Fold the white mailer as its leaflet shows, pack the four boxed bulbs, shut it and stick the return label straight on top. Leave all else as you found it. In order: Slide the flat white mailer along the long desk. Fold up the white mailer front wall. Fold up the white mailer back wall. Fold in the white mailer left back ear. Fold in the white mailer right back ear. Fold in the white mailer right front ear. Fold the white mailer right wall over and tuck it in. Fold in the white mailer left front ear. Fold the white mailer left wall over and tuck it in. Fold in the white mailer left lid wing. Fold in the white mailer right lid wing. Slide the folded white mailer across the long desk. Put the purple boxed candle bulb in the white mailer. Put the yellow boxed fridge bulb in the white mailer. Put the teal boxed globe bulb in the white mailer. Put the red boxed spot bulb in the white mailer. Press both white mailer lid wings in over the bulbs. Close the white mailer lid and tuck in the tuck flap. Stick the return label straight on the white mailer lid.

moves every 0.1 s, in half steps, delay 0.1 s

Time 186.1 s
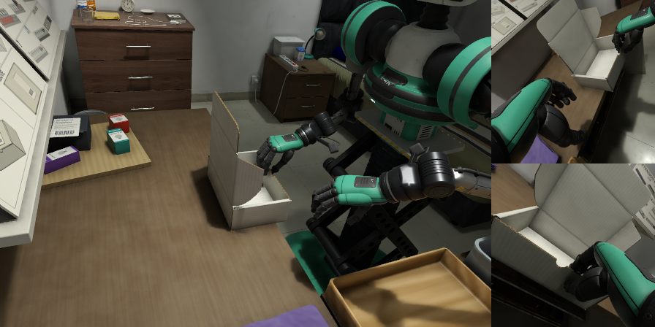C534 R532648453461591487415459467004t515534624i521552625m504554625r488555622l472556610e612629543 L564624383489598514592515465057t515489624i522416626m504417626r488417621l472415609e674587364

Rt501509497i500495498m500499499r500494500l501498499
Rt502518493i499490496m500497498l501499500
Rt503524490i499488494m500496497r501496498
R500500500499502502500r501495498l500499500
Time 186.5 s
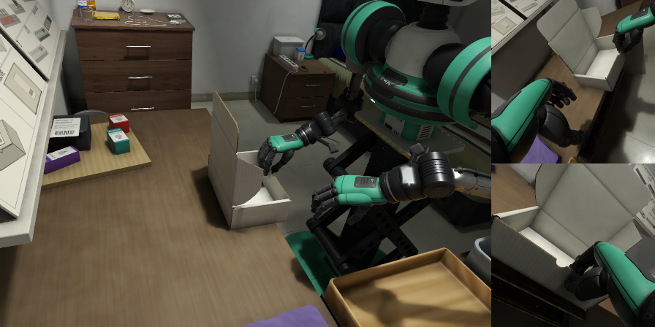C534 R532648453462591487415459467000t516537624i521551625m504551624r487550622l473556609e612629543 L564624383489598514592515465057t515489624i522416626m504417626r488417621l472415609e674587364

Rt502523491i498486494m500495498
Rr501496498
R500498500500500500500t502522491r501496498l500499500
Ri502484493
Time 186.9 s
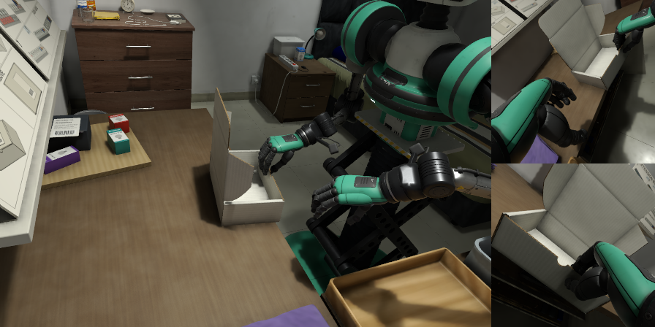C534 R532648453461591487415459468000t515538623i517552625m504550624r488547621l473555609e612629542 L564624383489598514592515465057t515489624i522416626m504417626r488417621l472415609e674587364

Ri503483493m501497498r499500500l500499500
hold
hold
B501499501
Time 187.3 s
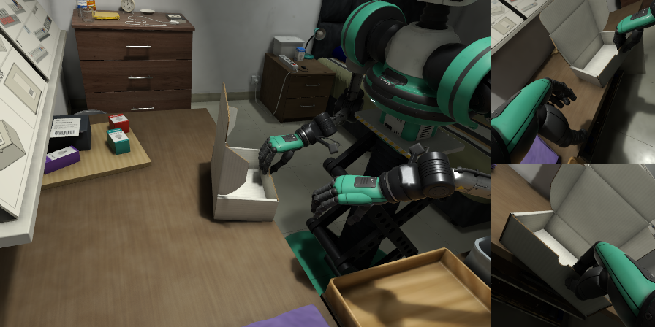C534 R532648453461591487415459468000t515538623i517551625m504550624r487548621l473554609e612629542 L564624383489598514592515465057t515489624i522416626m504417626r488417621l472415609e674587364

B505495510
L500500500 B512487526
B520479542
R494502504t502521491i503483492r501499500l500499500 B526472554
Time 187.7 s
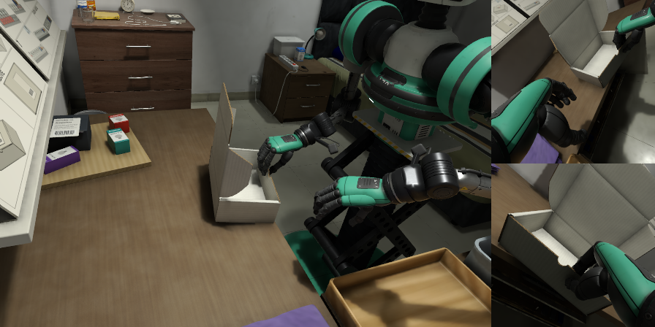C534 R529648449462591484418459461000t515538623i517551625m505550624r487548621l473554609e601629544 L566624381488598513595515472057t515489624i522416626m504417626r488417621l472415609e676587371

B531468563
B533467567
B532468566
Rt501521491i501484493r500497498l500499500 B528471559
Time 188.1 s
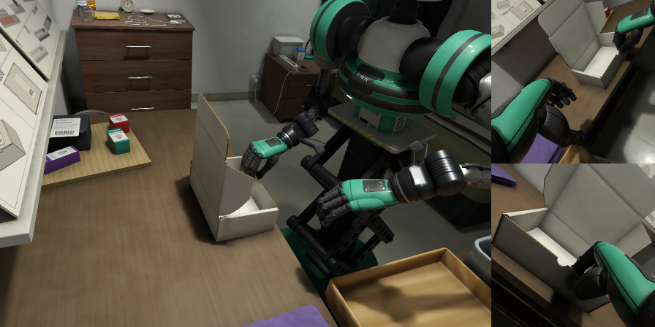C534 R518648437466591477426459446000t515538623i519551625m505550624r488549622l473553609e572629544 L567624378486598510598515490057t515489624i522416626m504417626r488417621l472415609e678587388

B523477548
B516484533
B507491516
B502497505
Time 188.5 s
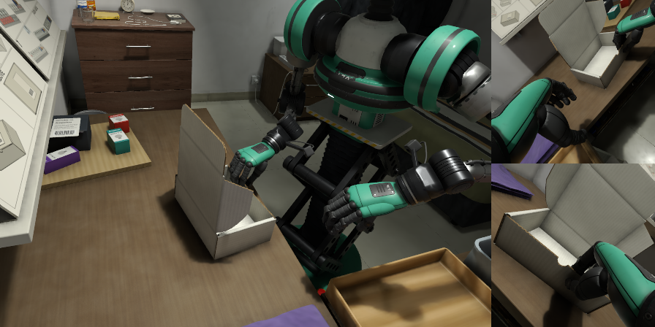C534 R513648430469591474432459439000t515538623i518551625m505550624r487548621l473552609e556629542 L568624376485598509599515500057t515489624i522416626m504417626r488417621l472415609e678587398

B501499502
B501499502
B501498503
B503497505
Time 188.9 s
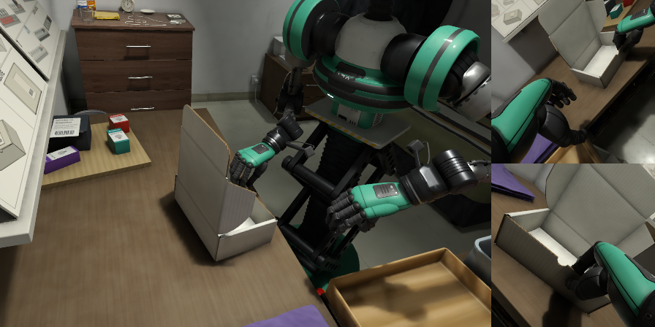C534 R514648429469591473433459438000t515538623i518551625m505550624r487548621l473552609e555629541 L569624376485598509599515501057t515489624i522416626m504417626r488417621l472415609e678587399

B503496507
B503496508
Rt500520491i501483492r501499500l500499500 B504496509
B505495510
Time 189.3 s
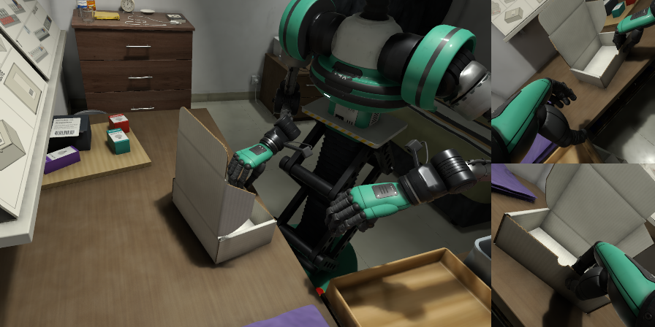C534 R513648428469591473434459437000t515538623i518551625m505550624r487548621l473552609e551629541 L569624376485598509599515503057t515489624i522416626m504417626r488417621l472415609e678587401

B505494511
Ri498488494r500497498l500499499 B506494512
Ri497489495 B506493513
B506493514
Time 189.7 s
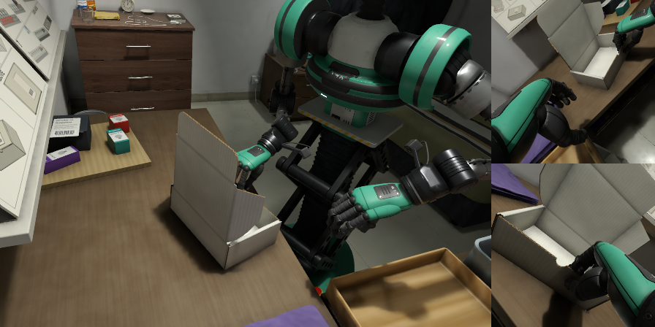C534 R511648424470591471437459434000t516538623i522551625m505550624r487549621l473551609e546629539 L570624375484598508599515507057t515489624i522416626m504417626r488417621l472415609e677587404

Rt499521492i498487495r501498499l501499500 B507493514
Rt499520492i499485493l501500500 B507492515
B507492515
B507492515
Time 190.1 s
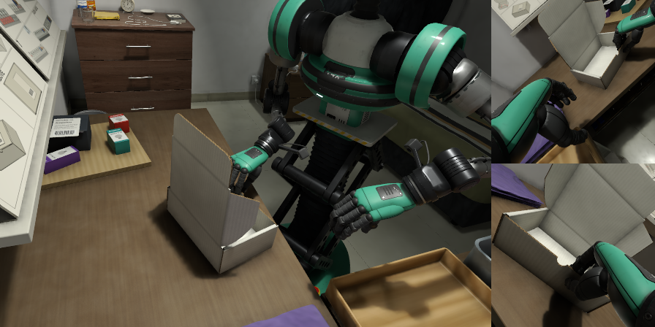C534 R510648421472591470439459432000t516538623i521551625m505550624r488549621l473551609e539629537 L571624374484598507598515511057t515489624i522416626m504417626r488417621l472415609e677587408

Ri498486494 B507492516
B507492516
B507492515
B507492515
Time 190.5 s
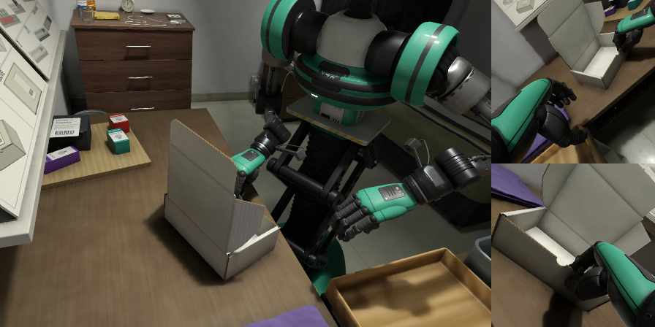C534 R509648418473591469443459429000t516538623i522551625m505550624r488549621l473552609e533629535 L571624373484598507597515516057t515489624i522416626m504417626r488417621l472415609e676587413

B507492515
B507493515
B507493514
B506493513
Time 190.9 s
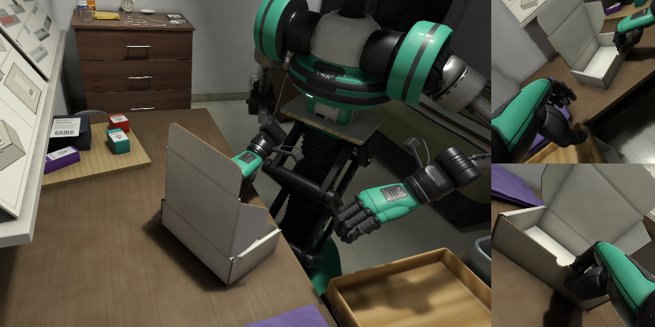C534 R508648414475591468446459426000t516538623i522551625m505550624r488549621l473552609e526629532 L572624373483598506597515521057t515489624i522416626m504417626r488417621l472415609e675587416

B506494512
B505494511
B505494511
B504495510
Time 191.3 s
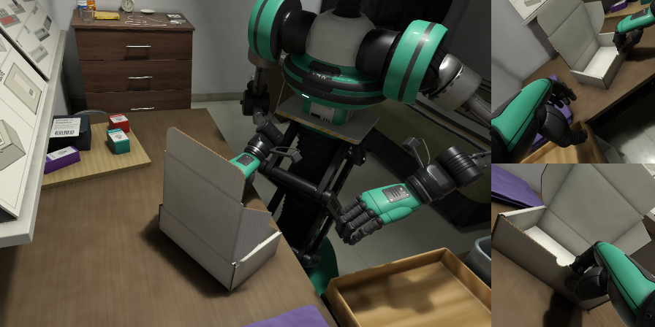C534 R507648412476591467448459425000t516538623i522551625m505550624r488549621l473552609e521629530 L573624372483598505596515524057t515489624i522416626m504417626r488417621l472415609e674587420

B504496508
B503496507
B503497506
B502498505
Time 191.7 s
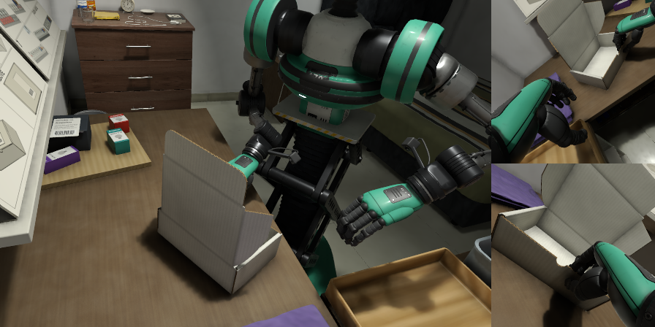C534 R506648409477591466451459423000t516538623i522551625m505550624r488549621l473552609e518629529 L573624372483598505595515526057t515489624i522416626m504417626r488417621l472415609e673587421

B502498503
B501499502
hold
hold
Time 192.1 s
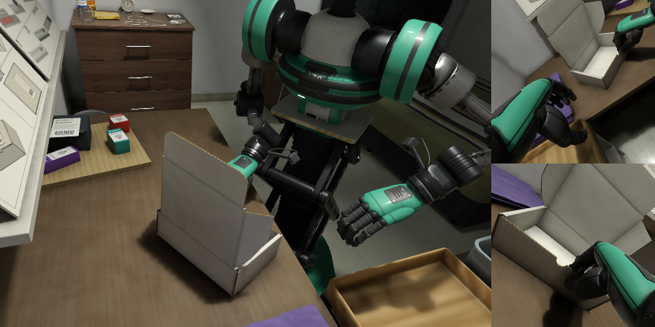C534 R506648409477591466451459423000t516538623i522551625m505550624r488549621l473552609e517629528 L573624372483598505595515527057t515489624i522416626m504417626r488417621l472415609e673587422

hold
hold
hold
hold
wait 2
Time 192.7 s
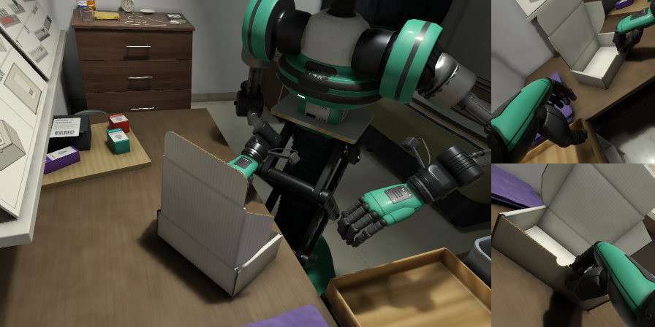C534 R506648409477591466451459423000t516538623i522551625m505550624r488549621l473552609e517629528 L574624372483598505595515527057t515489624i522416626m504417626r488417621l472415609e673587422

hold
Rt500520492i497485493m500497499
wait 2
Rt499520492i496487494r500497498
hold
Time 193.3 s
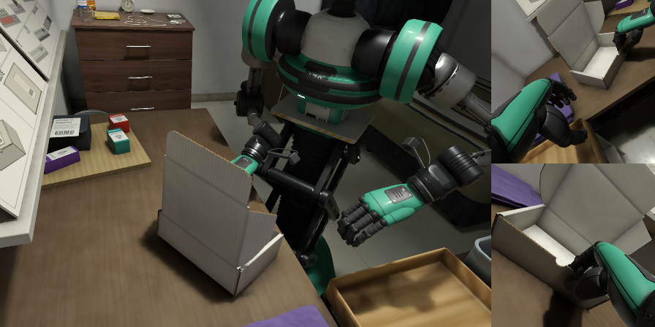C534 R506648409477591466451459423000t517537624i524550625m504550624r488549621l473552609e517629528 L574624372483598505595515527057t515489624i522416626m504417626r488417621l472415609e673587422

hold
hold
Ri496486493
Rt498518493i496486494m500498499
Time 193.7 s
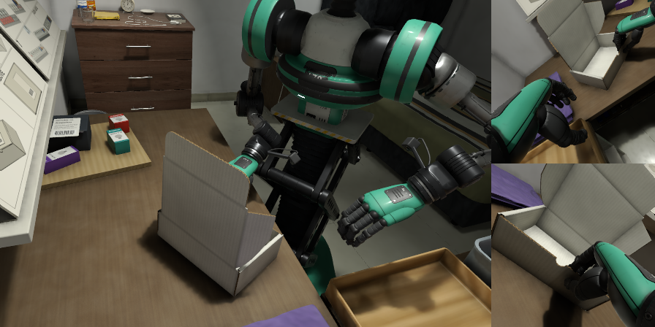C534 R506648409477591466451459423000t516537623i521551625m504550624r487549621l473552609e517629528 L574624372483598505595515527057t515489624i522416626m504417626r488417621l472415609e673587422

Rt500508498i500494498m500499500r500499500
Rt502499500i506499500m500501500r500501500l500501500
Rt502499500i506500500r500502500l500502500
Rt501499500i502501500m500502500r500502500l500503500
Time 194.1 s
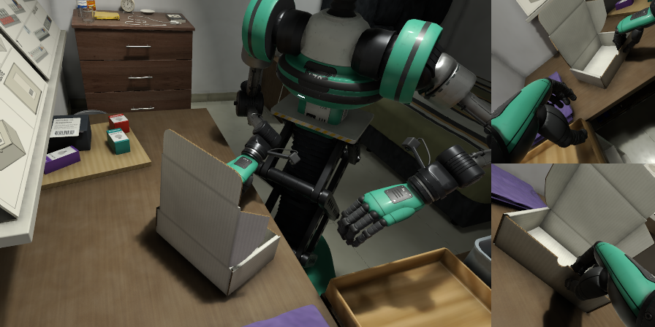C534 R506648409477591466451459423001t516536624i522552626m504551625r487550621l473552609e517629528 L574624372483598505595515527057t515489624i522416626m504417626r488417621l472415609e673587422

Rt500499500i501502500m500503500r500503500l500503500
Rt500497500i501503500m500504500r500504500l500504500
Rt499490500i500516500m500512500r500510500l499511500
Rt499484500i499517500m500514500r500515500l499513501
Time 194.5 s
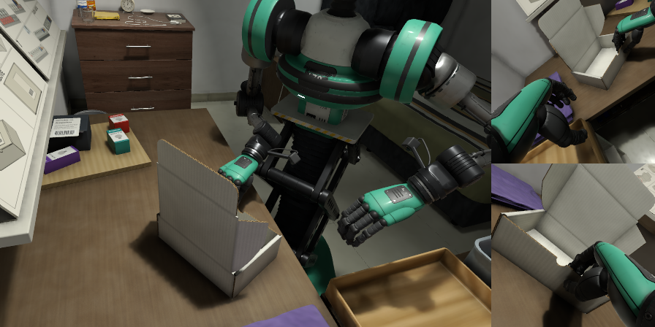C534 R506648409477591466451459423010t516531624i524558626m504557624r487555621l473558609e517629528 L574624372483598505595515527057t515489624i522416626m504417626r488417621l472415609e673587422

Rt499482500i498518499m500519500r500518501l499516501
Rt499484500i498516499m500517501r500519501l499519500
Rt500492500m500513501r500515500l500515500
Ri499506500r500509500
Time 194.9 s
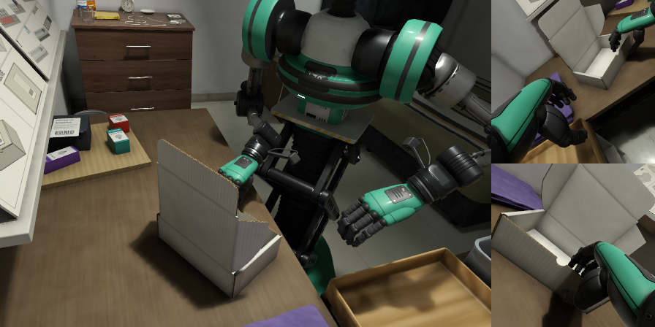C534 R506648409477591466451459423051t515512624i522580625m504578625r487578622l472581610e517629528 L574624372483598505595515527057t515489624i522416626m504417626r488417621l472415609e673587422

hold
hold
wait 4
R491472505501504498500e492502493
R480434513503512497500e475502481
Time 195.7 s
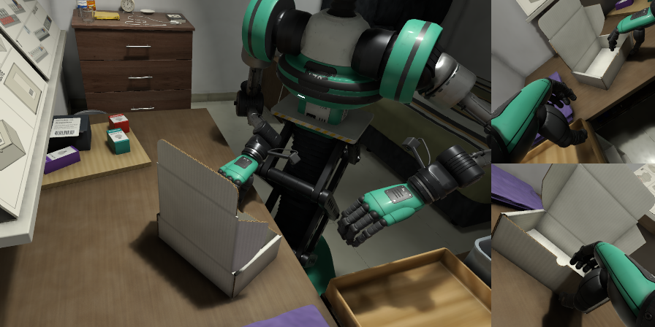C534 R506648409477591466451459423054t515512624i521581625m504581625r487581622l473583610e517629528 L574624372483598505595515527057t515489624i522416626m504417626r488417621l472415609e673587422

R456434530507524499500e487502480
R429460547512538496500e497502486
R415478556515548495500e485502483
R411480557515550495500e487502478
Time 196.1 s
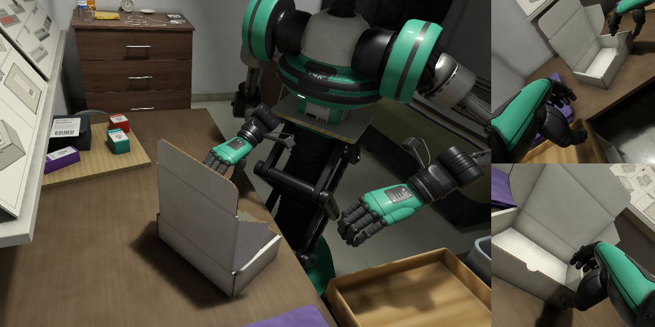C534 R495636417473594477434465434054t515512624i521581625m504581625r487581622l473583610e513630524 L574624372483598505595515527057t515489624i522416626m504417626r488417621l472415609e673587422

R406484553512548496500e494504476
R403486548512544498500e482502475
R399490542510538502500e472500478
R394492533507534503500e471498480
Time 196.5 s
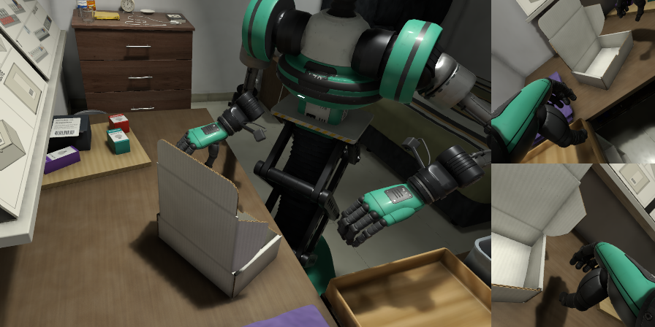C534 R475633429471596494414472457054t515512624i521581625m504581625r487581622l473583610e510630520 L574624372483598505595515527057t515489624i522416626m504417626r488417621l472415609e673587422

R393496526505530504500
R392498522504526506500
R391500519504522506500
R391500519501522507500
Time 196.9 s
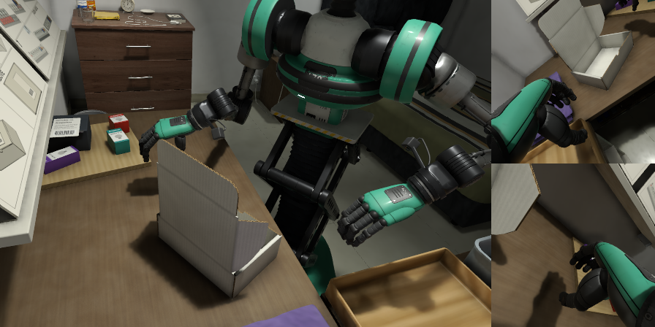C534 R451633435469595504408471475054t515512624i521581625m504581625r487581622l473583610e504629516 L574624372483598505595515527057t515489624i522416626m504417626r488417621l472415609e673587422

R391500519501524507500e461490480
R394500518501524507500e457488474
R395502514502528505500e459486462
R399504509505532504500
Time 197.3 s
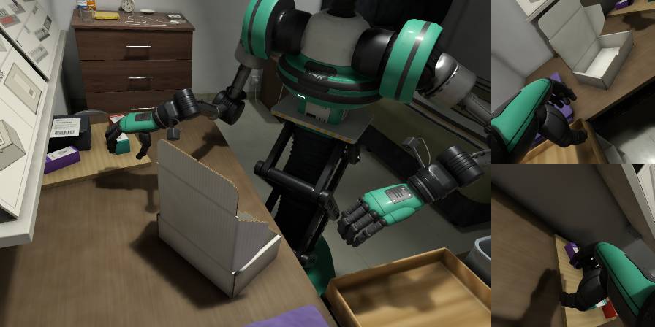C534 R428633439467594511406467491054t515512624i521581625m504581625r487581622l473583610e495627510 L574624372483598505595515527057t515489624i522416626m504417626r488417621l472415609e673587422

R403506504505536504500
R409510502505542504500
R410514499507546505500
R412514495507548503500
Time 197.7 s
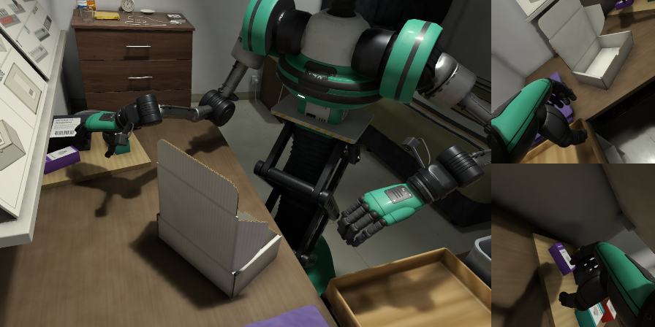C534 R407635441470592524408466517054t515512624i521581625m504581625r487581622l473583610e486620494 L574624372483598505595515527057t515489624i522416626m504417626r488417621l472415609e673587422

R422512495507544503500
R433510495506538502500
R439510495506534502500
R462504498504522501500
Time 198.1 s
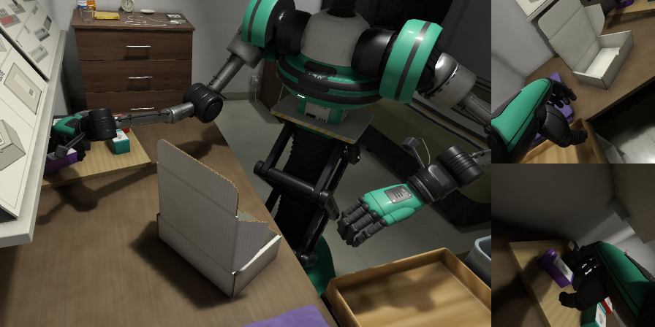C534 R391637441480591537418464544054t515512624i521581625m504581625r487581622l473583610e476605476 L574624372483598505595515527057t515489624i522416626m504417626r488417621l472415609e673587422

R486500499
hold
hold
hold
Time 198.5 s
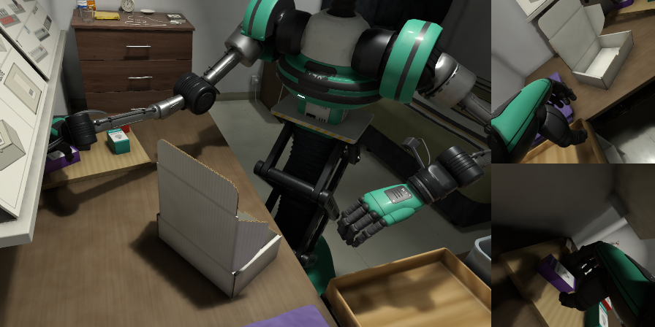C534 R388638441482590539421463549054t515512624i521581625m504581625r487581622l473583610e475601473 L574624372483598505595515527057t515489624i522416626m504417626r488417621l472415609e673587422

R500498500 L500498500
Re497514503 Le500510500
R500498500e495528502 Le499522497
Re495540502 L500498500e499530497
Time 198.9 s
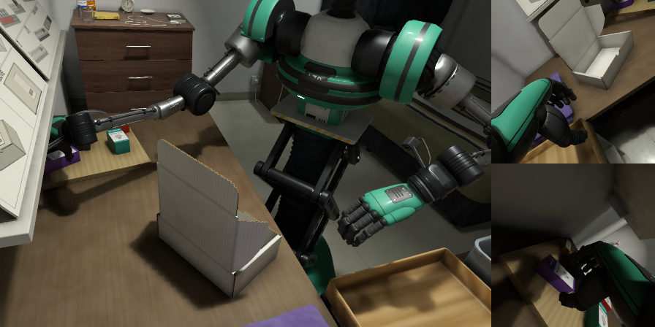C534 R388638441482590539421463549054t515512624i521581625m504581625r487581622l473583610e474604474 L574624372483598505595515527057t515489624i522416626m504417626r488417621l472415609e673589422

Re493544501 Le498534495
R500496500e491548501 Le498538495
R500496500e490548498 Le496540494
Re490546498 L502498501e497540492
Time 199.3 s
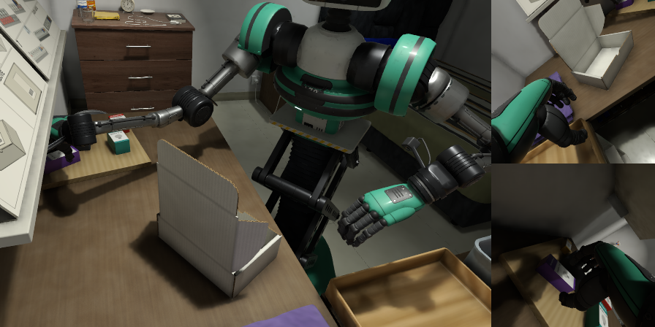C534 R388638441482590539421463549054t515512624i521581625m504581625r487581622l473583610e473614474 L574624372483598505595515527057t515489624i522416626m504417626r488417621l472415609e672597421

R500498500e490542498 Le497536492
Re491536496 L500500500e495530491
R500500500e493526497 L499500502e497524492
Re494518498 L499502502e498516495
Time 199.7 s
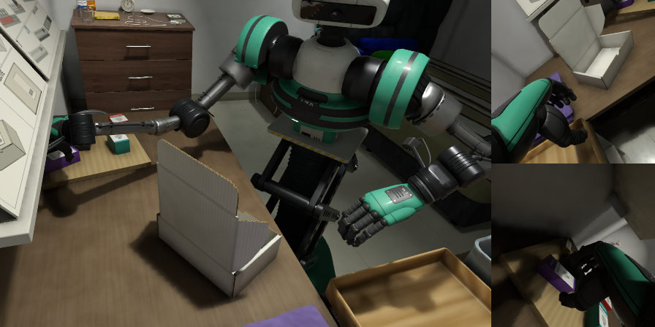C534 R388638441482590539421463549054t515512624i521581625m504581625r487581622l473583610e471622474 L574624372483598505595515527057t515489624i522416626m504417626r488417621l472415609e671604419

Le499508497
hold
L502500501
hold
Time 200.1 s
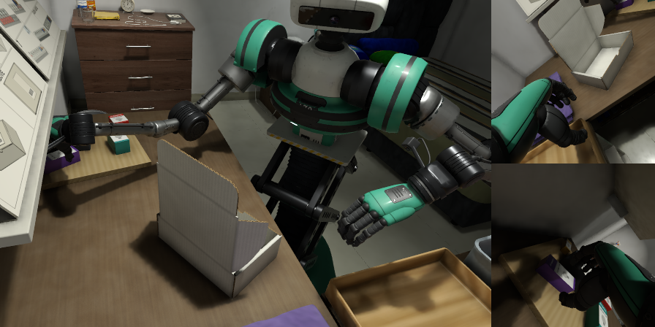C534 R388637441482590539421463549054t515512624i521581625m504581625r487581622l473583610e471623474 L574624372483598505595515527057t515489624i522416626m504417626r488417621l472415609e671605419

hold
R479516504501502498500
R458528509501504496500
R454532512502504494500
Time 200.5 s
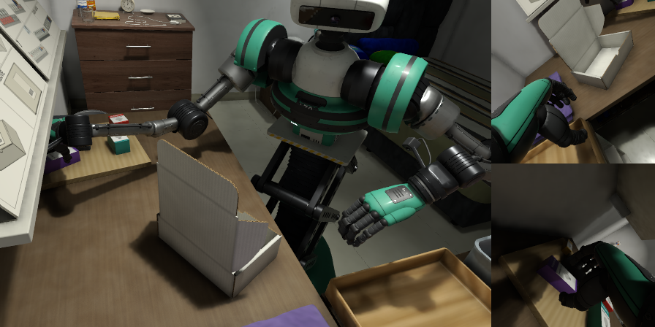C534 R384641442484590540421464550054t515512624i521581625m504581625r487581622l473583610e469621472 L574624372483598505595515527057t515489624i522416626m504417626r488417621l472415609e671605419

R463532511501502496500
R475532509 L500500500
R486532509
R491530505
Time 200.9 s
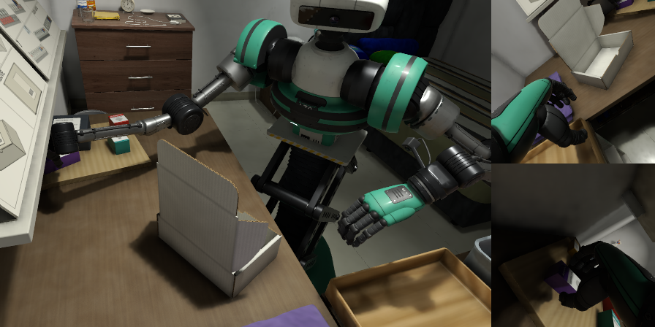C534 R378648444486590541421465550054t515512624i521581625m504581625r487581622l473583610e467617471 L574624372483598505595515527057t515489624i522416626m504417626r488417621l472415609e671605419

R497528503
R497516501
R500506500
hold
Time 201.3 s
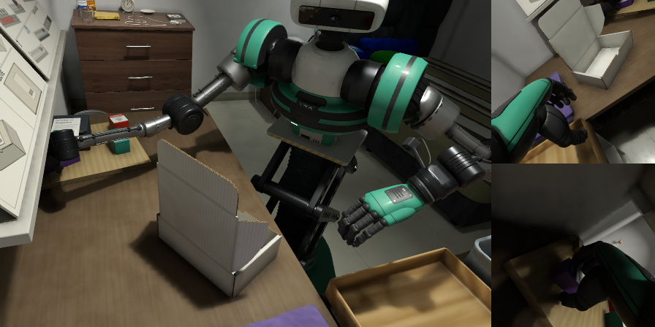C534 R377651444486590541421465550053t515513624i521581625m504581625r487581622l473583610e467617471 L574624372483598505595515527057t515489624i522416626m504417626r488417621l472415609e671605419

hold
Rt500503500i500497500m500497500r500497500l500499500
Rt500509500i500492500m500491500r500492500l500493500
Rt500512500i500488500m500488500r500488500l500490500
R499502502502500501500t501511500i500488500m500488500r500488500l500490500
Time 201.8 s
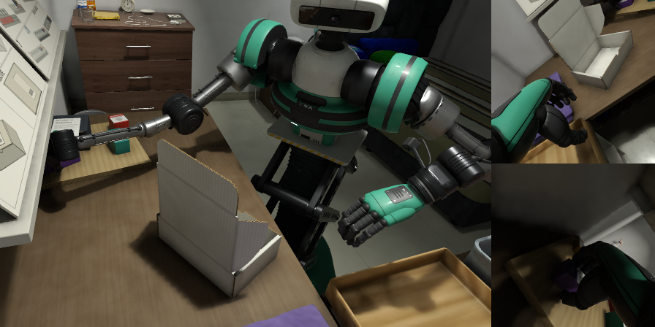C534 R377652444486590541421465550039t515519624i521574625m504573626r487574622l473577610e467617471 L574624372483598505595515527057t515489624i522416626m504417626r488417621l472415609e671605419

Rt500499500m500499500r500498500l500493500
Rt501504499i500501500r501498499
Rt501511498i500500499m500500499r501498499
Rt501515498i500498499m500497499r500498499
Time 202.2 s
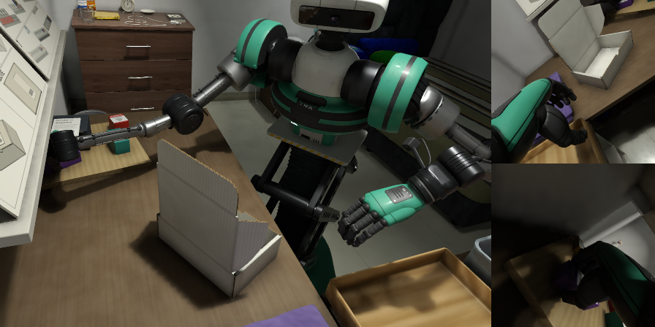C534 R377652445486590541421464550037t515520624i521572625m504572626r488572622l473570610e467617471 L574624372483598505595515527057t515489624i522416626m504417626r488417621l472415609e671605419

Rt501513498r500499500
Rt500513498i499493499m500495499l500498500
hold
Rr500497499
hold
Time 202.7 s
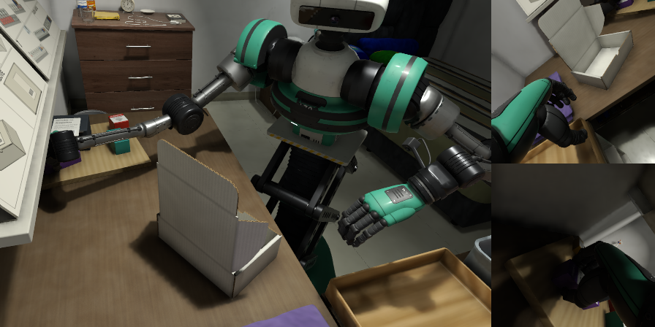C534 R377651445486590541421464550035t515521624i521571625m504571626r487572622l473569610e467617471 L574624372483598505595515527057t515489624i522416626m504417626r488417621l472415609e671605419

hold
R503498499
R509484495
R519468486500498500500
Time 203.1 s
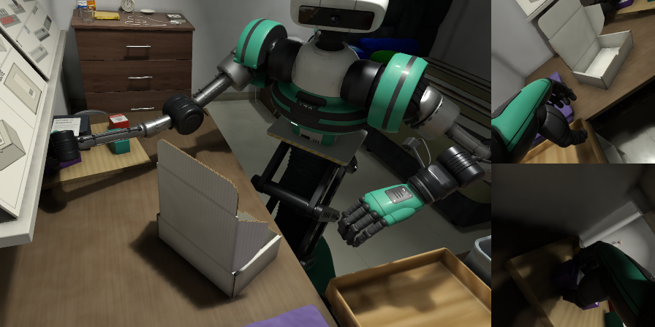C534 R378650444486590541421464550035t515521624i521571625m504571626r487572621l473568610e467618471 L574624372483598505595515527057t515489624i522416626m504417626r488417621l472415609e671605419

R539452473501488498500
R558446463503474499500
R552460471503458497500t499513498r500499500
R538480485506446496500
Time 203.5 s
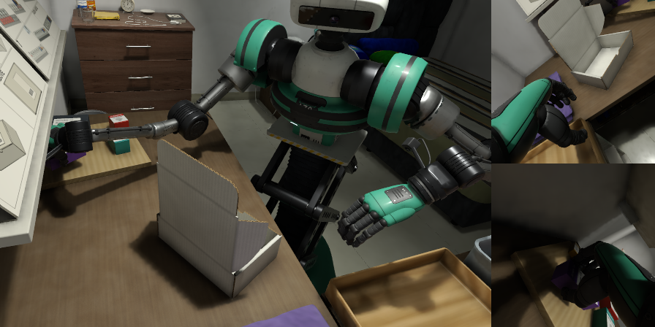C534 R388640437479590539413465534035t515521624i521571625m504571626r487572621l473568610e472626476 L574624372483598505595515527057t515489624i522416626m504417626r488417621l472415609e671605419

R528490494506438496500
R527490498506438496500
R527490498506438496500
R527490498505438498500e505524579
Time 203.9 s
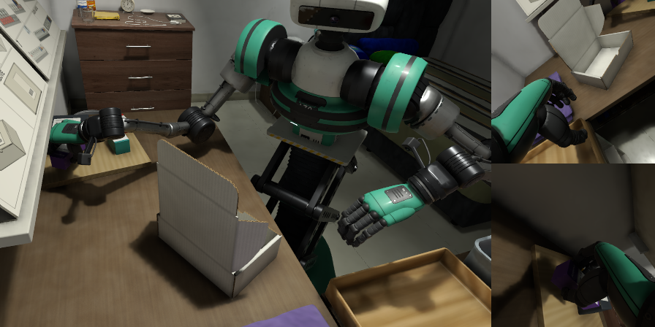C534 R394638435463588529407467483035t515521625i520571625m504571626r487572622l473568610e476636491 L574624372483598505595515527057t515489624i522416626m504417626r488417621l472415609e671605419

R527490496503438497500e500516580
R531490497504438495500
R538490498505438493500
R546488497505438493500
